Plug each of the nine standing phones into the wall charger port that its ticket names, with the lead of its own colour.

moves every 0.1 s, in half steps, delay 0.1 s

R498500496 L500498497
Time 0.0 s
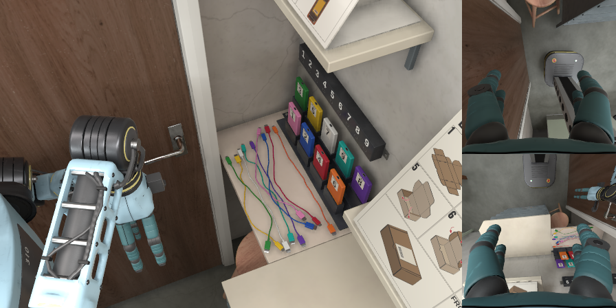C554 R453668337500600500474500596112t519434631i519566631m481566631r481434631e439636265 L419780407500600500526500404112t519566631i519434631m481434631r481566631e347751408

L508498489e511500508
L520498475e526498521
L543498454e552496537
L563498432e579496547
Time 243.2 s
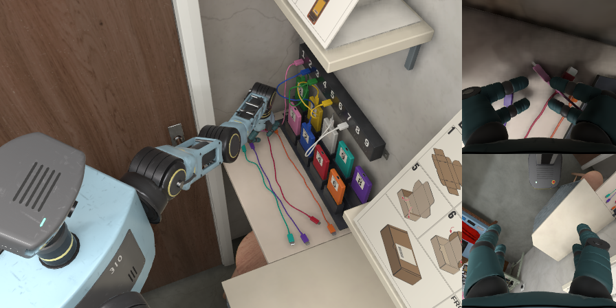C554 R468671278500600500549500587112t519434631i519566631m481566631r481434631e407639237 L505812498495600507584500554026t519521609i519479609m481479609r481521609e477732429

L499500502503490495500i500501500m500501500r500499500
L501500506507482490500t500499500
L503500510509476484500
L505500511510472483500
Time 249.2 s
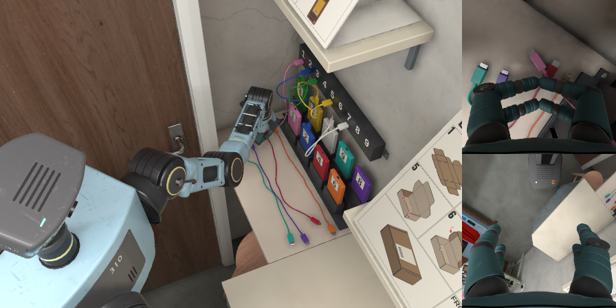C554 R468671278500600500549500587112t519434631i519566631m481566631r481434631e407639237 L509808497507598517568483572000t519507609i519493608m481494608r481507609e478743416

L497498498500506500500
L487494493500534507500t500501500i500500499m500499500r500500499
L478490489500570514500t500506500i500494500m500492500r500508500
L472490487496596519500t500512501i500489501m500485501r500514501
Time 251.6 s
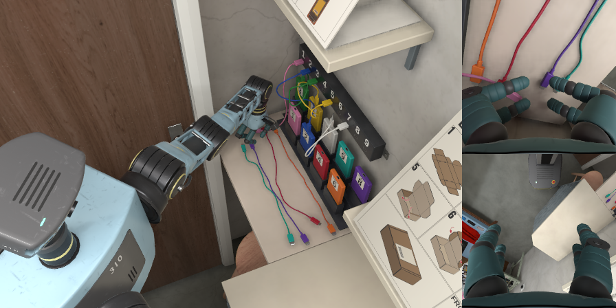C554 R468671278500600500549500587112t519434631i519566631m481566631r481434631e407639237 L499808492491599489427486433024t519520610i519480609m481480609r481520609e469731433

L509490501498616486500
L510490503499616487500
L515488503502616487500
L514486505505616489500
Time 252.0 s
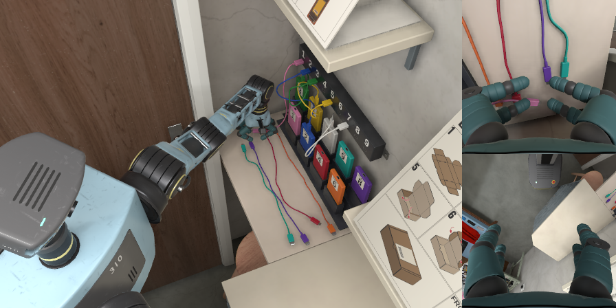C554 R468671278500600500549501587112t519434631i519566631m481566631r481434631e407639237 L501806492492599493401492492024t519520610i519480609m481480609r481520609e466733433

L517486504510616490500
L518484506513616492500
L520484507515616493500
L523482509521616495500
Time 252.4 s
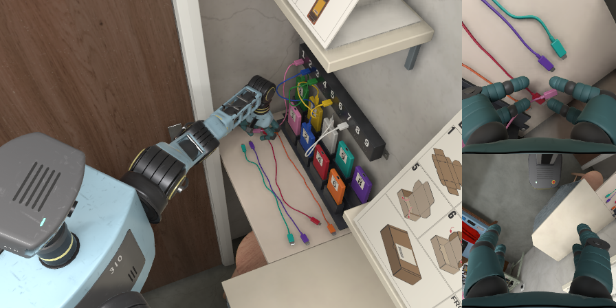C554 R468671278500600500549501587112t519434631i519566631m481566631r481434631e408639237 L505804494497600503420496560024t519520610i519480609m481480609r481520609e460736432

L526482511525612496500
L532480513532602496500
L536482516538588495500
L534490517537562492500
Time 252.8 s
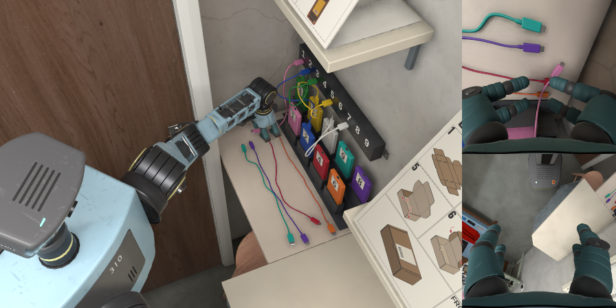C554 R468671278500600500549501587112t519434631i519566631m481566631r481434631e408639237 L510801496505598517468485594024t519520610i519480609m481480609r481520609e453737432

L530498517531536491500
L519502511521516491500
hold
hold
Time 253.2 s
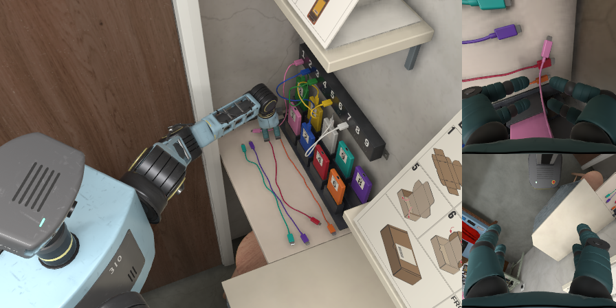C554 R468671278500600500549500587112t519434631i519566631m481566631r481434631e408639237 L514801499513594530488471595024t519520610i519480609m481480609r481520609e451738431

hold
hold
L498508503
L500518507
